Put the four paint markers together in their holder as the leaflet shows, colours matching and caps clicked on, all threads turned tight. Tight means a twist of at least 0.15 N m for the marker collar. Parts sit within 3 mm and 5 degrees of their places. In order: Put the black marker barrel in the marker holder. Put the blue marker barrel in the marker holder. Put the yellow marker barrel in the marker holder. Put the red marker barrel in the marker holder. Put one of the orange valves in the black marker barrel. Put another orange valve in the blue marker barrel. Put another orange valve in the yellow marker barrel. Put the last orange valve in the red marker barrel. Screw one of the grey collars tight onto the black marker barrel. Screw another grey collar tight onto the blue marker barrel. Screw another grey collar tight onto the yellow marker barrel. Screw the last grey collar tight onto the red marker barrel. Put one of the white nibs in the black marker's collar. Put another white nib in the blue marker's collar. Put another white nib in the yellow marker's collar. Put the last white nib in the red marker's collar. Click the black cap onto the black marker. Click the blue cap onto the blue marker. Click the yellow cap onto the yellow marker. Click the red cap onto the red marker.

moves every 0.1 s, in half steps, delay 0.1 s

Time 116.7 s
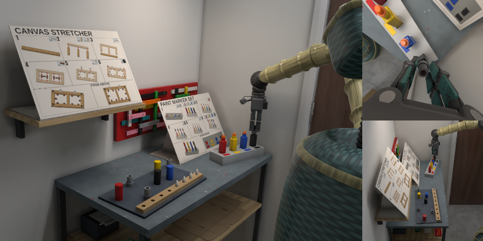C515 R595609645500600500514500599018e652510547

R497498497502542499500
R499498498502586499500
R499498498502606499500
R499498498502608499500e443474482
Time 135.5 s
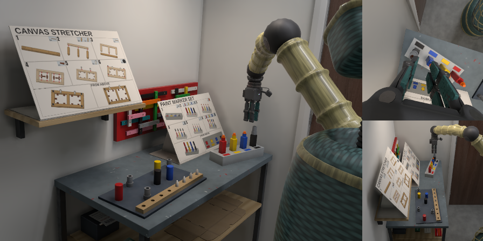C515 R585596638500600500443500418030e579502525

R407514441500418500500
R407516441500418500500
R407516441498418501506
R407518441498418501500
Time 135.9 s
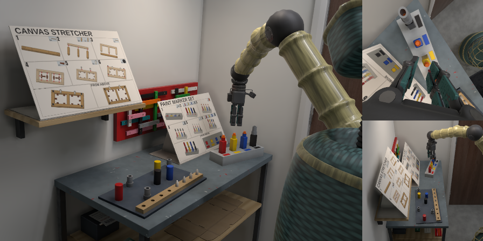C515 R562600624501600500509500400030e578495515

R407516441498418501500e514482481
R409516440498418501500e514486488
R409516440499418503500
R407518441499418503500
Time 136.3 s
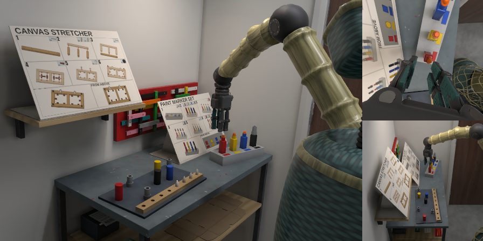C515 R542604612500600501565500424036e579492511

R407518441498418501500
R407516443498420501500
R407516443498420501500
R409516440498418501500
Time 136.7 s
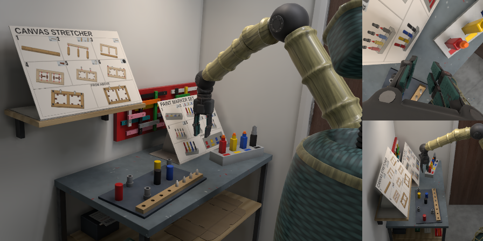C515 R522608599501600500597499476036e579492511

R409520440498418501500
R409524442498418501500
R413530445498420501500
R419538449499424503500
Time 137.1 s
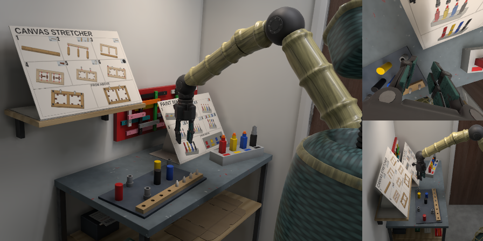C515 R504612588501600500595499530036e577494513

R438546458499434503500
R462550477499450503500
R483544490498468501500
R495532498
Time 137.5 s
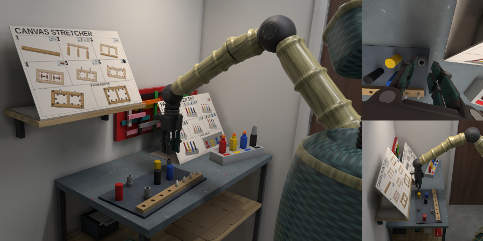C515 R492623581500600500572500570036e573502519

R499518498
hold
hold
hold
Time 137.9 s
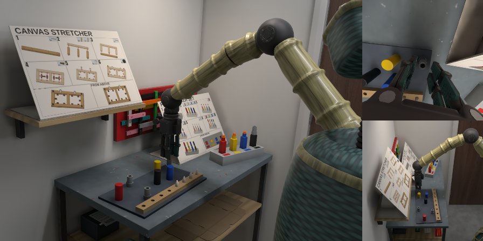C515 R492625581500600500571500570036e572503520

hold
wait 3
R499512498
R499526498
R500536500
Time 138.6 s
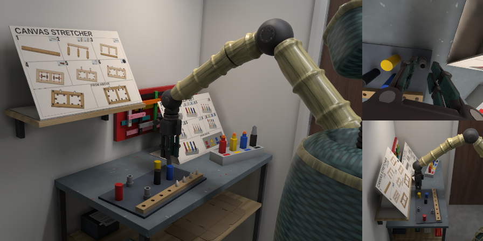C515 R492628581500600500571500570036e571504521

R500538500
R499530498
R499518498
hold
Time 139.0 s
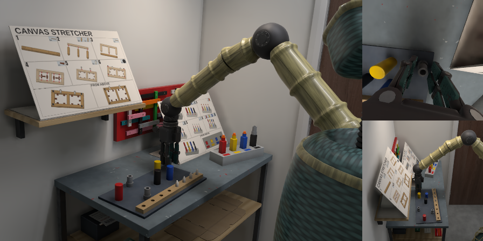C515 R492634581500600500571500570036e570506522

hold
R500500500500500500464
R500500500
hold
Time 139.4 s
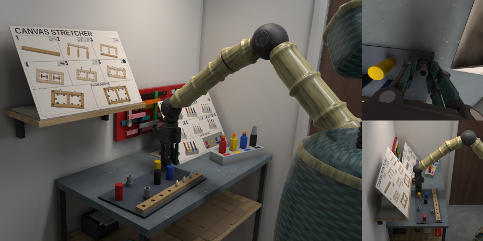C515 R492635581500600500571500570017e569506523

hold
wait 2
R503484501500494500500
R509466505500486500500
R531448518500472500500
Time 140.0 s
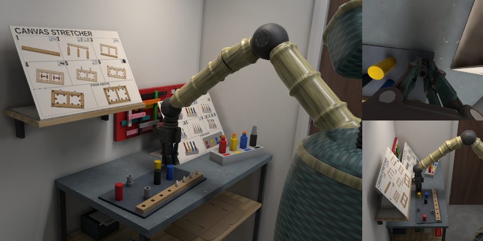C515 R492632581500600500569500573017e572505523

R554438532500460500500
R574438543498452501500
R583444550498448501500
R588452551500448500500e606488543
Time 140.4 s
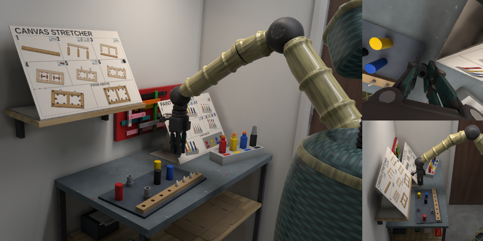C515 R505620589500600500543500590017e591499529

R588454552500448500500
R588454552499448498500
R590456552499448498500
R588456552500448500500
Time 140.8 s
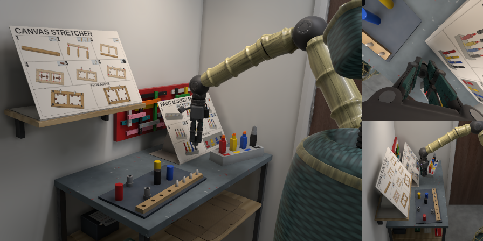C515 R525610600500600500505500600017e614498536

R588456552500448500500
R588456552499448498500
R588456552499448498500
R587456553500448500500e591522521
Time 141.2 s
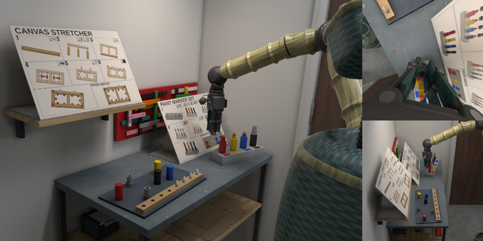C515 R542601610499600500471500596017e630500540

R589458554500448500500e588526520
R592466555502448499500e583530518
R591472554501448497500e578532516
R584488548499452498500
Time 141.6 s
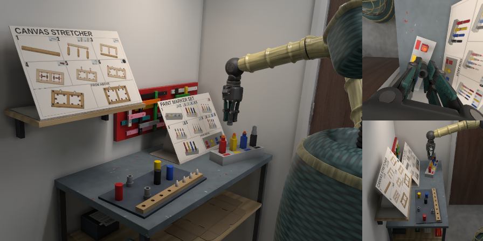C515 R565592623499600500433500574017e654508545

R572504544500458500500
R549528530500466500500
R526540515502474499500
R508538503501486497500
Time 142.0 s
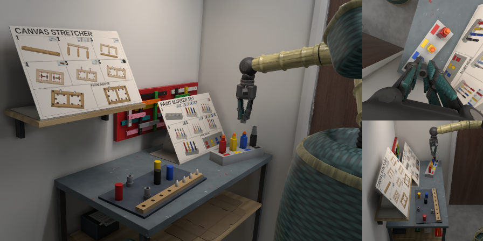C515 R579595631499600499414500551017e663515548

R500524500
R499510498500500500500
hold
R499500498
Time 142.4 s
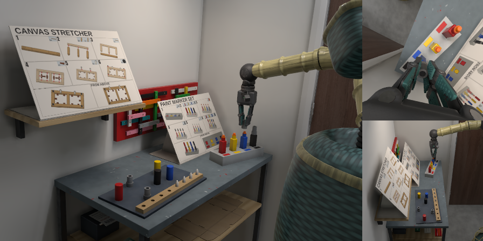C515 R580600631500600500412500548017e663516549

hold
hold
R499498498
hold
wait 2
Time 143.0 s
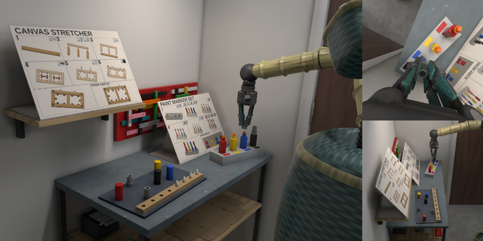C515 R579600631500600500412500548017e663516549

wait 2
R502504504
R506510509
R507518512
R507522512
R503526507
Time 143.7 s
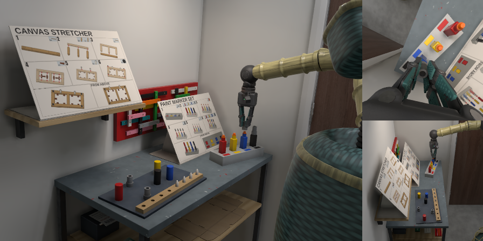C515 R581603633500600500412500548017e663518551

R500526500
R499522498
R499514498500506500500
R499512498500544500500e490494497
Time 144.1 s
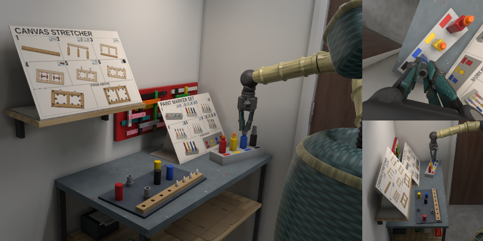C515 R581607634500600500412500548017e662518551

R502512499500584500500
R502512499500602500500
R499500498500606500500
R499498498501606497500e453462480
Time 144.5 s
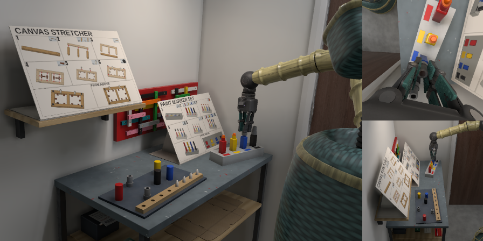C515 R581609634499600500456500590017e656512548

R499498498501604497500
R502498499499606498500
R501498497500606500500
R501498497501606497500
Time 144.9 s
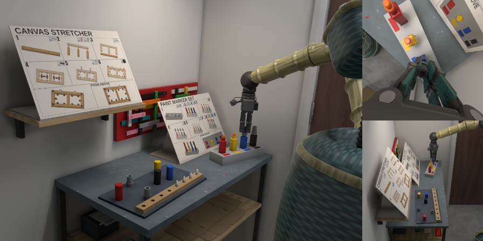C515 R581609634499600500533500594016e645504543

R501498497499606498500
R499498498499606498500e432476476
R499498498499604498500
R502498499498604496500
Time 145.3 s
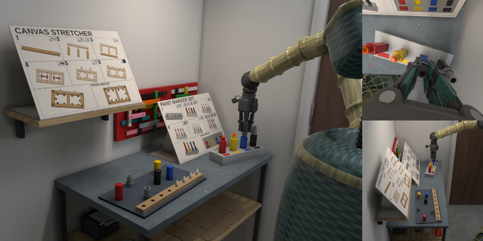C515 R581609634499600500591501543016e631498538

R502498499500606496500
R501498497500606496500e423486475
R501496497501606497500
R502496499501604497500
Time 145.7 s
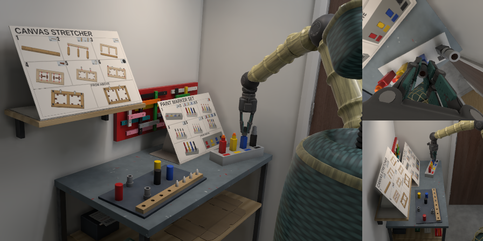C515 R581609634499600500594501465016e615495533

R502496499498604496500
R499498498500606496500
R501498497501606497500
R501498497501604497500
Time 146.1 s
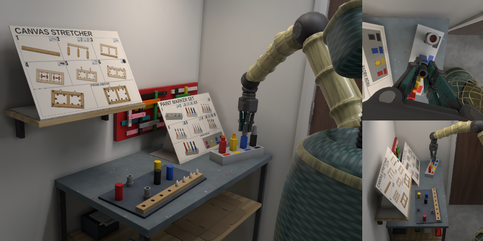C515 R581609634499600500541500409016e597496528

R502498499499598498500
R500498500499562498500
hold
hold
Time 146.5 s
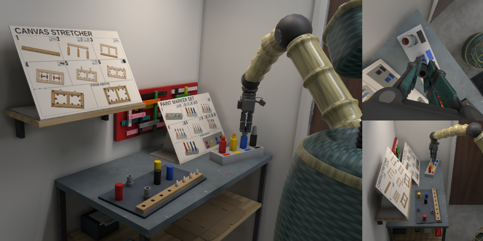C515 R581609634499600500485500401016e587498526

R501500497501500497500
hold
R499498498499500498500
hold
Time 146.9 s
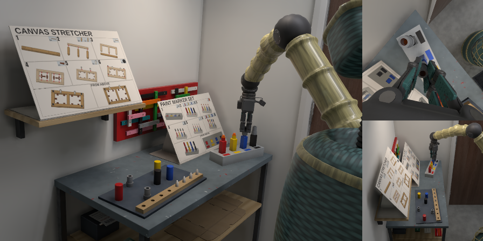C515 R581609634500600501485501401016e587498526

hold
R501500497499484498513
R501500497499464498500
R502500499500434500500e553488513
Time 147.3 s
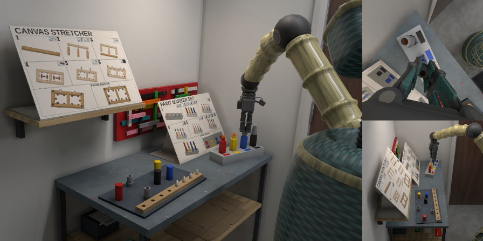C515 R581609634500600500494500400023e589498526

R500500500498406501500
R500498500498394501500
R497498499498392501500
R497498499500392500500
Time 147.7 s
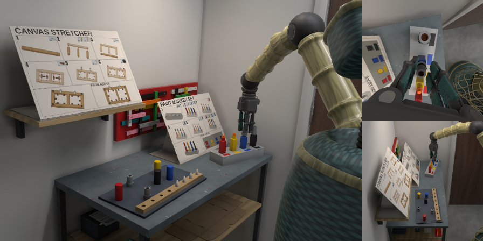C515 R581609634500600500559500419030e605495530

R500500500500392500500
R500500500498392501500
R499500498498392501500e587510527
R499498498499392503500
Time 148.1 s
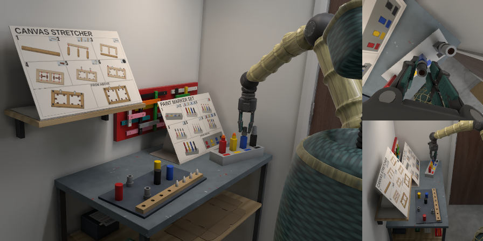C515 R581609634501600500599499487030e622496535

R499498498499392503500
R499500498498394501500
R497500499500394500500
R499498498500392500500
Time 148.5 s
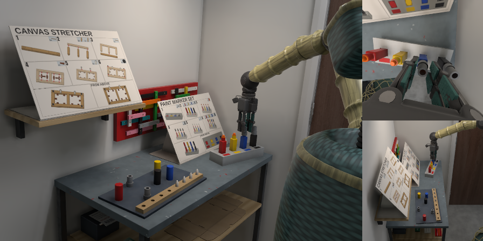C515 R581609634500600500578500563030e638501541

R499498498498392501500
R498500501498392501500e564540530
R498502501498392501500
R499500498498392501500
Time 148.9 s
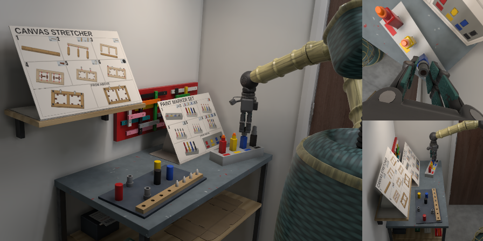C515 R581608634500600500517500598030e648506545

R499498498501392502500
R499498498501392502500e548542523
R499500498498392501500
R497500499498392501500
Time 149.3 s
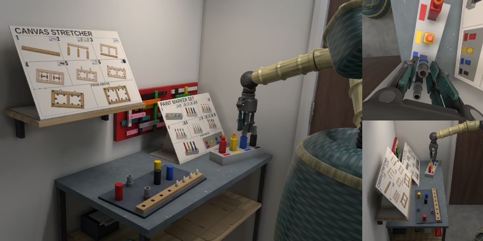C515 R581608634500600500432500574030e661517551

R497500499500392500500
R499498498500392500500e531540518
R499498498498392501500
R500500500498392501500
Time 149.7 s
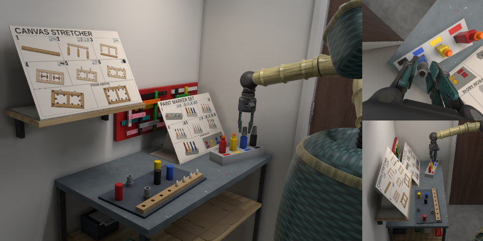C515 R581608634500600500400500501030e668526555

R499500498500400500470
R498498496500436500500
R499498498500484500500e504510505
R497500499500540500500
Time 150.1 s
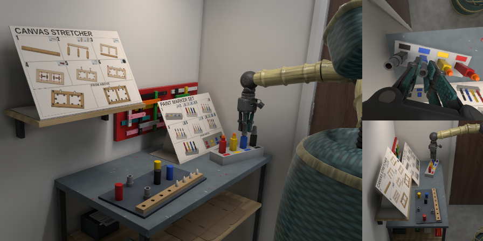C515 R581608634500600500416500446017e670530556

R499500498500582500500
R499500498500600500500
R499500498500604500500e479470487
R499500498500604500500
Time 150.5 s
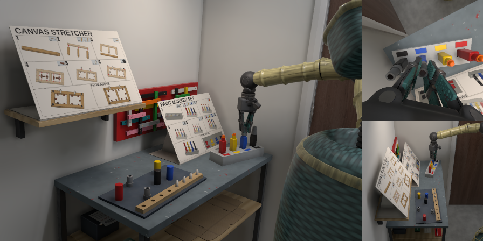C515 R581609634500600500400500503017e666524554

R499500498501604497500
R499498498501602497500e469464482
R501498497501602497500
R502498499500604500500
